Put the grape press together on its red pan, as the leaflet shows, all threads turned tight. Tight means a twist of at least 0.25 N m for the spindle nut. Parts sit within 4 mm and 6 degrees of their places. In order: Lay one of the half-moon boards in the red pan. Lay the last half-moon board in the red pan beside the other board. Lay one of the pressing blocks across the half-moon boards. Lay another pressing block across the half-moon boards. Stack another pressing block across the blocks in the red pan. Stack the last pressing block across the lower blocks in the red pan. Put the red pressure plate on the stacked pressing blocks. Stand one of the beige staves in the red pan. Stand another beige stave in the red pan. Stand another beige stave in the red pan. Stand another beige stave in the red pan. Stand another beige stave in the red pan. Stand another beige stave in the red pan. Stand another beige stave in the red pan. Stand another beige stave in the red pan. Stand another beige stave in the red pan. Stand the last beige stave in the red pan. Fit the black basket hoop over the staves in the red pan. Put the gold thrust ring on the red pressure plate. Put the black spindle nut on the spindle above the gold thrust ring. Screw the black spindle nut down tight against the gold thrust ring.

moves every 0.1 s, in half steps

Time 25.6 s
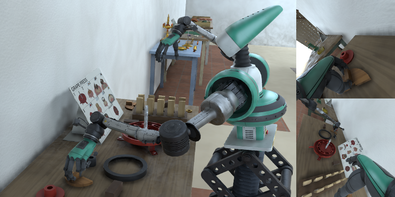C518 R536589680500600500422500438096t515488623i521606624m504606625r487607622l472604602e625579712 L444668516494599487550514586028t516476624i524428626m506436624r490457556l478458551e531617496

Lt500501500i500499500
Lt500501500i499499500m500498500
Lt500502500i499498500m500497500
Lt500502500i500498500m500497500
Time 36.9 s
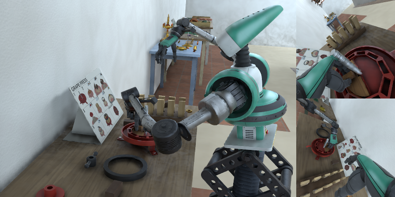C518 R533593683500600499419499441085t515496624i524594625m506598625r490540566l478539560e625579712 L498656607502600502486503401013t516471624i525443626m507443626r490457556l478458551e525621508

R449566548497524503500t500513500i500489500m500488500 Lt500501500i500498500m500498500
R439576554499528504500t500512500i500495500m500488500 Lt500502500i500498500m500498500
R436580557499530504500t500505500i500495500m500495500 Lt500502500i500497500m500497500
R434582558498532505500t500505500m500495500 L500500500t500508500i499488500m500490500r500502503l500501503
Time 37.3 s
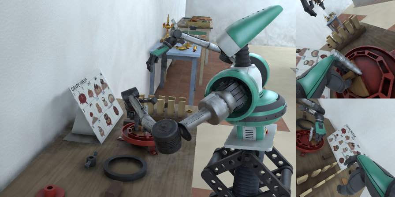C518 R520609695497600498409497459064t515507624i524585625m506587625r490540566l478539560e623584713 L498656607502600502486502401018t515473624i524440626m507440626r490457556l478459551e526621508

R434584558498532507500t500506500i500496500m500498500e478518499 Lt500507500i499488499m500489500r500503504
R434584558500532506500t500502500i500499500e471518498 L500490500t500503500r500500505l501502506
R434584560500532506500e464520496 L499470496t500499500r500501503l500501504
R434584558500532506500i500501500e461520493 L495458485l500500502
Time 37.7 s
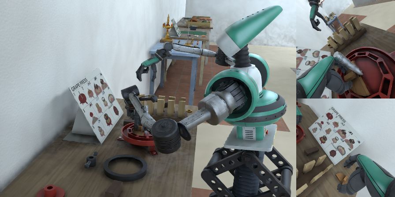C518 R506627707494600498402494482059t515510624i524583625m506585625r490540566l478539560e616588712 L498653607502600502486503401033t515478624i523429625m507430626r490459562l478461557e525621508

R434584558500532506500e458520490 L487460471500498500500r500500502l500500502
R433586556500532506500 L480466450r500500502
R433586556500532506500 L474466435498496501500r500500502
R438580552502530506500 L467460420498494501500r500500502l501500501
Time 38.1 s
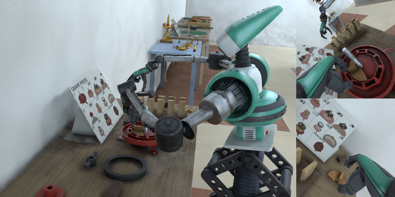C518 R492645719490600500401490504060t515509624i524584625m506585625r490540566l478539560e605594709 L493645596501600502488502401033t516477624i523429625m507430626r490459564l478461558e527616502

R447574547502526506500 L463456405500494500500r500500502l501500501e526458444
R456564537502522506500 L459454393500494500500r500500502e531454444
R467552527502516506500 L458454390498494501500l500500501e531456451
R480532516503510503500 L458456390497494499500e528460460
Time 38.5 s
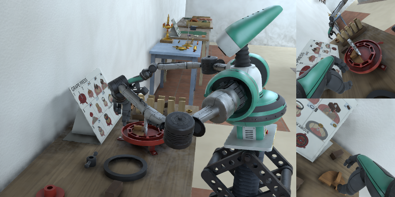C518 R484658727488599502402488518060t515509624i524584625m506585625r490540566l478539560e595599704 L485636573500600501493501400033t516477624i523429625m507430626r490459566l479461559e533607490

R492516507 L456456390497494499500
L456456390498492501500
L458460390498492501500
L461462397498494501500
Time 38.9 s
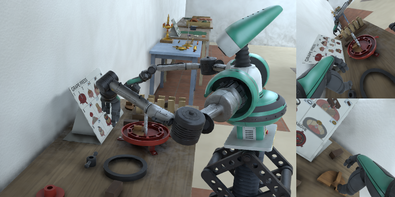C518 R483659727488599503403487519060t515509624i524584625m506585625r490540566l478539560e593600703 L475627550500600501498501400033t516477624i523429625m507430626r490459566l479461560e539600483

L464468407498496501500
L470476422498496501500
L476488440497496499500
L485494463
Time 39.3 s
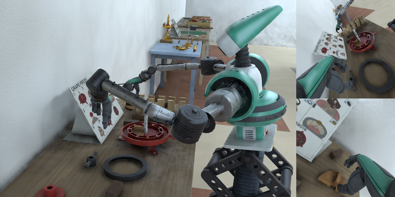C518 R483659727488599503403487519060t515509624i524584625m506585625r490540566l478539559e593600703 L469622535501600500501500400033t516477624i523429625m507430626r490459566l479461560e540598482

L494498483
hold
hold
hold
R500512500
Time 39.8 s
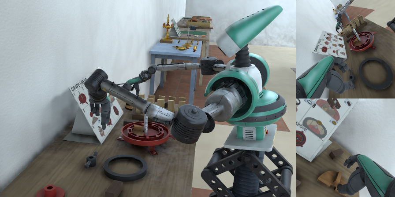C518 R483659727488599503403487519060t515509624i524584625m506585625r490540566l478539559e593600703 L469622534500600500501500400033t516477624i523429625m507430626r490459566l479461560e540598483

R498526501500502500500
R498536501
R501536502
R501530502
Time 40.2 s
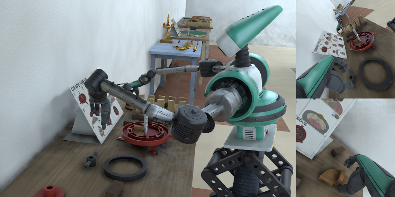C518 R483665727488599503403487520060t515509624i524584625m506585625r490540566l478539559e592603702 L469622534500600500501500400033t516477624i523429625m507430626r490459566l479461560e540598483

R502522499
R500512500
hold
hold
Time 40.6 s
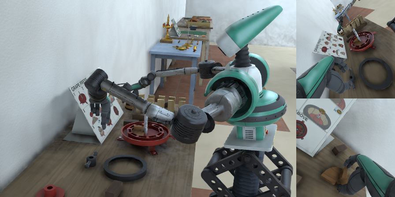C518 R483669728488599503403487519060t515509624i524584625m506585625r490540566l478539560e592605701 L469622534500600500501500400033t516477624i523429625m507430626r490459566l479461560e540598483

hold
Rt500506500i500494500m500494500
Rt500511500i500489500m500489500
Rt500512500i500488500m500488500
Rt500511500i500488500m500488500
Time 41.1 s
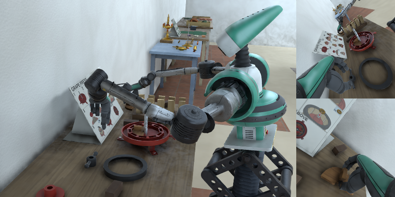C518 R483669728488599503403487519038t515520624i524573625m506573625r490540566l478539559e592605701 L469622534500600500501500400033t516477624i523429625m507430626r490459566l479461560e540598483

Rt500510500i500489500m500488500
Rt500497500i500501500m500495500
Rt500504499i499498499m500500499
Rt501511497i499494498m500500498r500501498l501500498
